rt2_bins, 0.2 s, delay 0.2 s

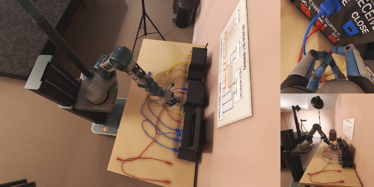R 622 25 35, 64 -6 -76, -9 -100 0, 1, tips 0 -9 158, 32 0 158, 0 10 157, 8 0 143. Base. Camera 506 -336 1064, -13 36 -92, 99 11 -10

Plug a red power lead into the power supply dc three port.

0 129 133 126 128 128 130 255 128 128 128 128 128 128 128 128 128 128 128 128 128 128 128
